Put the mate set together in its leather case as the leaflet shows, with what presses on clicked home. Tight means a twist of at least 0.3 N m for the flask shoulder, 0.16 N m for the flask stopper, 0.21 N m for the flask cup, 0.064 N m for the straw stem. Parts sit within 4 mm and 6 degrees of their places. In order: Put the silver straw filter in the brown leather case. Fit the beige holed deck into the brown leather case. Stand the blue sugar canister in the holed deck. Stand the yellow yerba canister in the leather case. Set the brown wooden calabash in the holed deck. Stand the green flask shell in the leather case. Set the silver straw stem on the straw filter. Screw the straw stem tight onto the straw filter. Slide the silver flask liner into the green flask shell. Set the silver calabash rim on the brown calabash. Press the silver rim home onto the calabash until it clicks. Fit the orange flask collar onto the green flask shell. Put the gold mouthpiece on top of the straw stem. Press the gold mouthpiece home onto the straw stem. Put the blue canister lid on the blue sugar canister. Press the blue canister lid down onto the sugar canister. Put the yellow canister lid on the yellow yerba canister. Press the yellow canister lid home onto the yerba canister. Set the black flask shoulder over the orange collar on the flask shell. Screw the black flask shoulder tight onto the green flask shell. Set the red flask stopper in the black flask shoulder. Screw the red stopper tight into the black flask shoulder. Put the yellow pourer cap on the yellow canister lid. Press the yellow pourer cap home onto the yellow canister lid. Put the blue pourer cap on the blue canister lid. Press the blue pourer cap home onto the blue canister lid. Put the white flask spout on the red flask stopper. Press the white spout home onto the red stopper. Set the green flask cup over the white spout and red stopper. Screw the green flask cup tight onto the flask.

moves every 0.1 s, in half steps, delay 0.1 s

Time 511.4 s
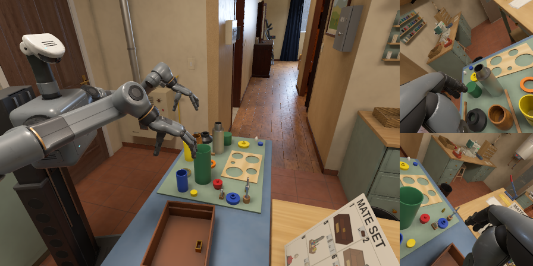C527 R472593394499600500600501510096t517487622i529606624m506607625r482607621e384559327 L474602513499600499400499491096t517513622i529394623m506393625r482393621e390600564

hold
R500496500 L500496500
R500484500e500484500 L500484500e500484500
R500470500e500468500 L500470500e500468500
R498458499e500460500 L498458499e500460500
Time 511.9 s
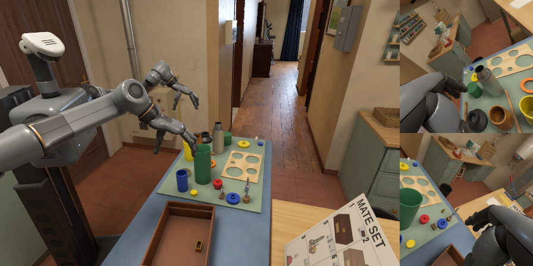C527 R472590394499600500600501510096t517487622i529606624m506607625r482607621e384555327 L474599513499600499400499491096t517513622i529394623m506393625r482393621e391596564

R498450499e502458501 L498450499e503456499
R500450500e502456501 L500448500e503454499
R500454500e502456501 L500454500e500456500
R500458500e500458500 L500456500e500456500
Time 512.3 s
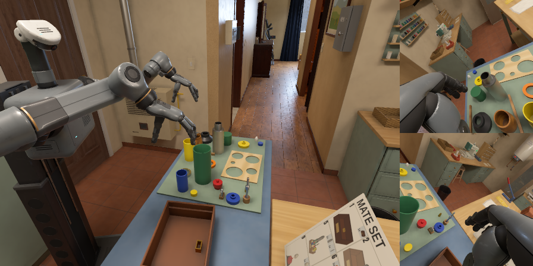C527 R472579394500600500600500510096t517487622i529606624m506607625r482607621e384546327 L474588513499600499400499491096t517513622i529394623m506393625r482393621e391586563

R499458502e500458500 L500456500e500458500
R499458502e500458500 L500458500e500458500
R498460499e500458500 L500462500e497460501
R500458500e498458499 L500460500e497458501
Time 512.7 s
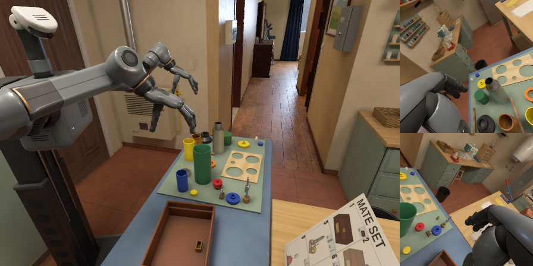C527 R472569394499600500600501510096t517487622i529606624m506607625r482607621e384536327 L474578513499600499400499491096t517513622i529394623m506393625r482393621e391577563

R500462500e500458500 L500462500e497460501
R500472500e498460499 L500472500e495466502
R500488500 L498488499
hold
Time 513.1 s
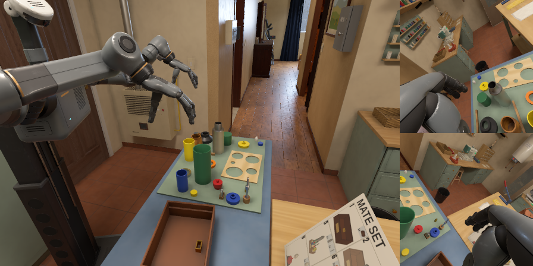C527 R472563394499600500600501510096t517487622i529606623m506607625r482607621e384529327 L474572513500600499400499491096t517513622i529394623m506393625r482393621e390569564

hold
hold
hold
hold
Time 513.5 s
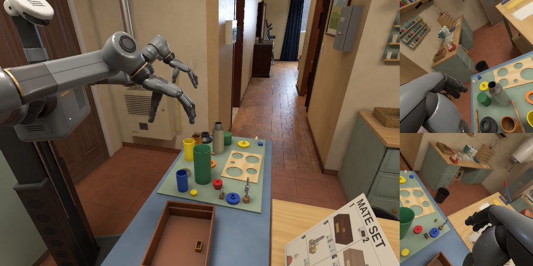C527 R472563394499600500600501510096t517487622i529606623m506607625r482607621e384529327 L474572513499600499400499491096t517513622i529394623m506393625r482393621e390570564

Rm500496500
Rm500476498r501485501
Rm500450481r504457493
Ri500499500m500446457r505439466
Rm500467458r503453449
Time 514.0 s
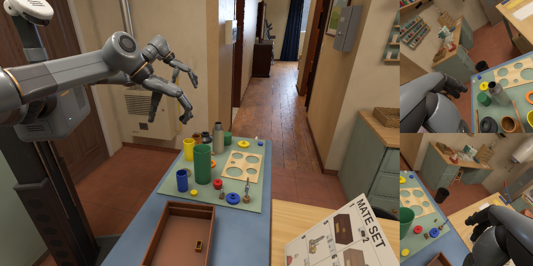C527 R472563394499600500600501510077t517487622i529605624m506555604r486560611e384529327 L474572513499600499400499491096t517513622i529394623m506393625r482393621e390570564

Rm500488475
hold
Rm500499495r500499494
Rr500501495
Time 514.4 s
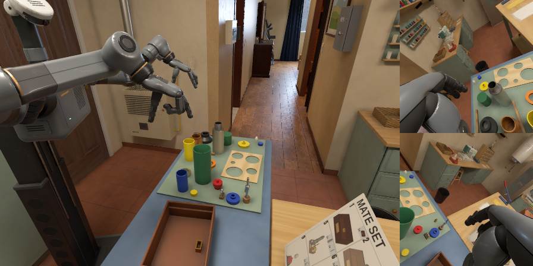C527 R472563394499600500600501510071t517487622i529605624m506544578r487539570e384529327 L474572513499600499400499491096t517513622i529394623m506393625r482393621e390570564

R502492501
R505486504t500502500i499496501
R517504510496488498500t500507502i499488502
R532534517494476495500t500512502i498484501
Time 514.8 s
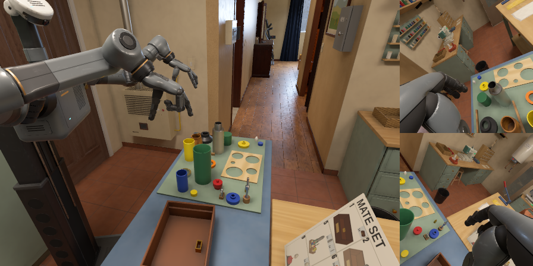C527 R474562395500600499599500513066t517489622i528600625m506544575r487540566e387531328 L474572513499600499400499491096t517513622i529394623m506393625r482393621e390570564

R545566523492468494500t500513501i499487500 L502500501
R552590526490462493500i499489499
R556602527488460492500i499488500
R555608529488460492500t500505499i499487500
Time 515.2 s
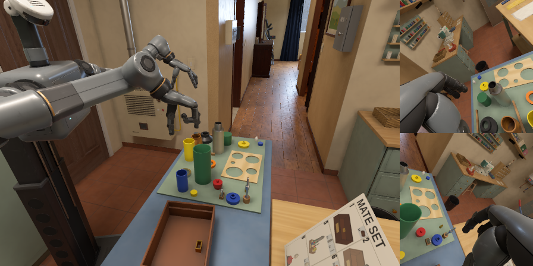C527 R485580401506600492592498540044t517503624i527582625m506544575r487540566e397542330 L474572513499600499400499491096t517513622i529394623m506393625r482393621e390570564

R555612529491462491500t500511500i500493501
R555612529492462490500t500512500i500495500e538556524
R553610528492460488500t500510500e534552526
R554608527494460489500t500509500
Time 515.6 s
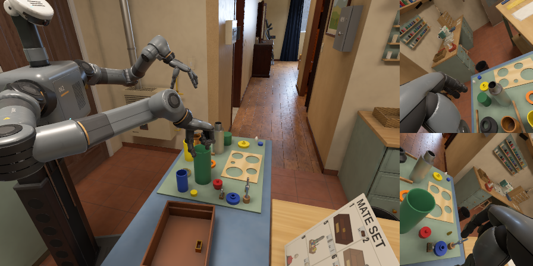C527 R497604407515598488575496566028t517514624i526573625m506544575r487540566e406555335 L474572514499600499400499491096t517513622i529394623m506393625r482393621e390570564

R554612527494460489500t500504499i499491498m500500499
R552610526495460487500t500499500i500499500m500500499
R547606523495464487500t500502500m500499500
R540602518494470489500t501516497i499489497m500500499r500500499
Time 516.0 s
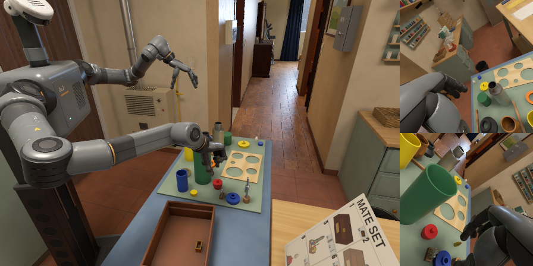C527 R509629413526596491553494585023t517518624i526570625m506544574r487540566e414567345 L474572513499600499400499491096t517513622i529394623m506393625r482393621e390570564

R527582512496482494500t500501500i500502500m500500501r500500501
R515558507t499498501r500500501
R504530502m500500501
R500510500501500498500t500498500
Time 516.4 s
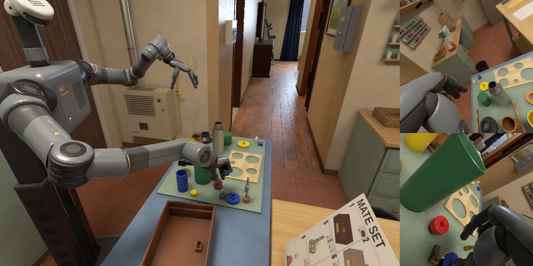C527 R513643415529595491545494589020t517521624i526572625m506544575r487540567e417573351 L474572514499600499400499491096t517513622i529394623m506393625r482393621e390570564

hold
hold
R500514500
R500532500
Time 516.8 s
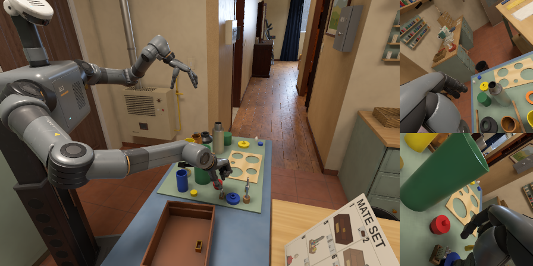C527 R513644415530595492545494589021t517521623i526572625m506544575r487540567e417574352 L474572513499600499400499491096t517513622i529394623m506393625r482393621e390570564

R498544499
R499546497t500503500i500498500
R500534500t500505500i500496500
R500518500
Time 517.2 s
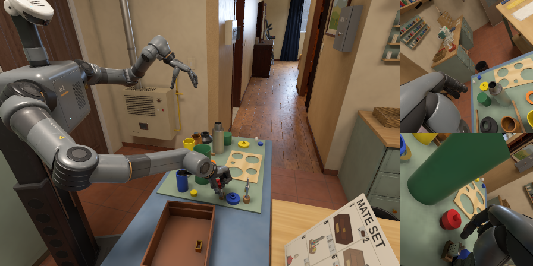C527 R513653414530595492546494589017t517523623i526570625m506544575r487540567e417578354 L474572513499600499400499491096t517513622i529394623m506393625r482393621e390570564

Rt500504500i500496500
Rt500503500i500496500
Rt500503500i500496500
Rt500503500i500496500
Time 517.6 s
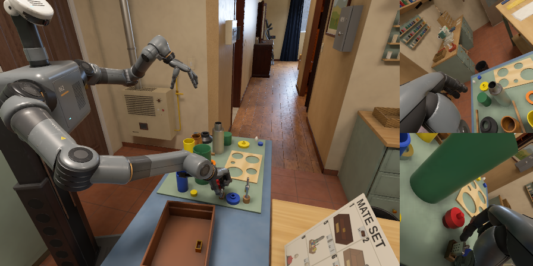C527 R513654414530595492546494589011t517527623i525565625m506544575r487540567e417578355 L474572513499600499400499491096t517513622i529394623m506393625r482393621e390570564

Rt500503500i500496500
Rt500504500i500498500
Rt500503499i500497499m500500499r500500499
Rt501510497i499490496m500500497r500500497
R500496500t502517495i499483494
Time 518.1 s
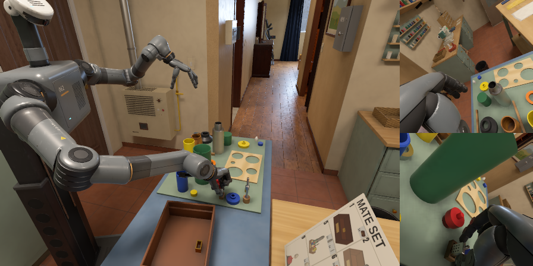C527 R513654414530595492546494589008t517529623i525563625m506544575r487540566e417578355 L474572514499600499400499491096t517513622i529394623m506393625r482393621e390570564

R500480500t502518494i498483493m500500497r500500497
R499460497i499483494m500500497r500500497
R491444481i499482494m500500497r500500497e493464468
R482436461500498500500t505517495m500500497r500500497
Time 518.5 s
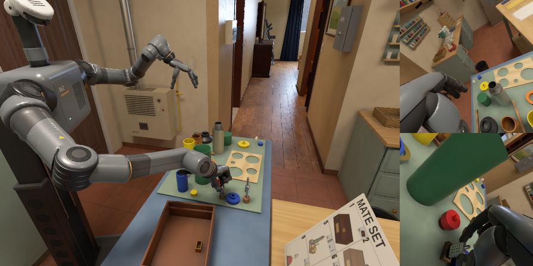C527 R513648414530595492545494589005t514531623i525562624m506544570r487541562e417574351 L474572514499600499400499491096t517513622i529394623m506393625r482393621e390570564

R475440438500496500500m500500497r500500497
R467452419500496500500
R460462405499494502500m500500497r500501497
R458474400499494502500
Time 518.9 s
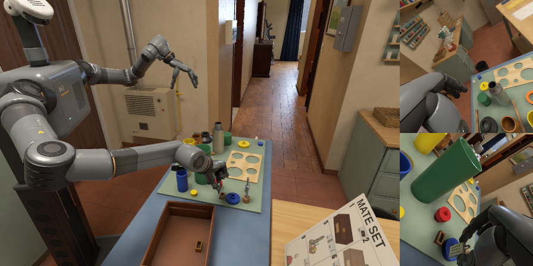C527 R507636399531595492543494590005t515531623i525562625m506544567r487541559e408563338 L474572513499600499400499491096t517513622i529394623m506393625r482393621e390570564

R456488399499494502500
R457502397499494502500i499482493m500501498r500501499
R459516398499494502500
R459528402499494502500
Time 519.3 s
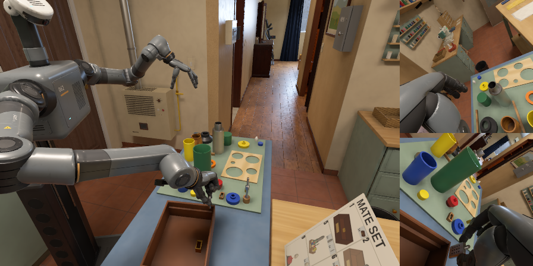C527 R497634377531595493539495592006t515531623i525562625m506545564r487542557e396557329 L474572513499600499400499491096t517513622i529394623m506393625r482393621e390570564

R466540416500496500500
R473546433500496500500
R483544459t506517495r500501500e494514499
R490536482499500502500
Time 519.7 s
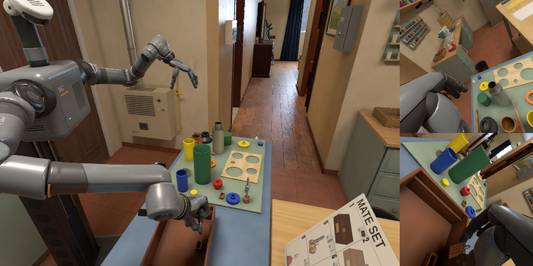C527 R490643360531595494536494593006t515531623i525562625m506545564r486542557e391559328 L474572513499600499400499491096t517513622i529394623m506393625r482393621e390570564

R496522494
hold
hold
hold
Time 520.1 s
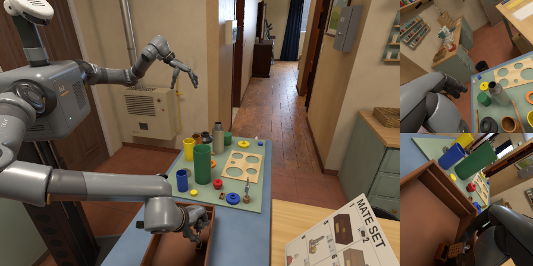C527 R489647359530595494536495593006t516531623i525562625m506545564r486543557e391560328 L474572514499600499400499491096t517513622i529394623m506393625r482393621e390570564

R500506500503506499500
R499516502504512500500
R497522501
R500522500
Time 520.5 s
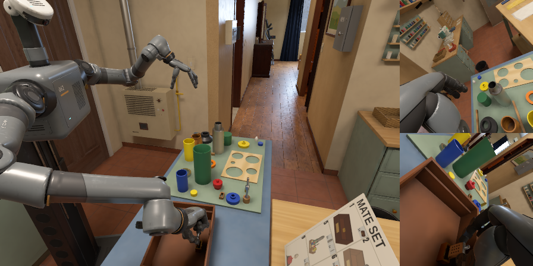C527 R489650359530595494541493591006t516531623i525562625m506545564r486543557e391561328 L474572513499600499400499491096t517513622i529394623m506393625r482393621e390570564

R500524500
R498526499
R498524499
R498526499
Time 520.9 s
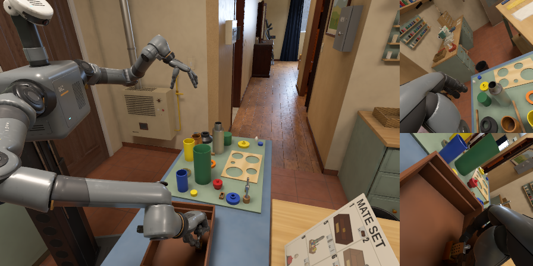C527 R489653359531595494541493591006t516531623i525562625m506545564r486543557e392564329 L474572514500600499400499491096t517513622i529394623m506393625r482393621e390570564

R498528499
R499526497
R498522499
R498520499501500503500
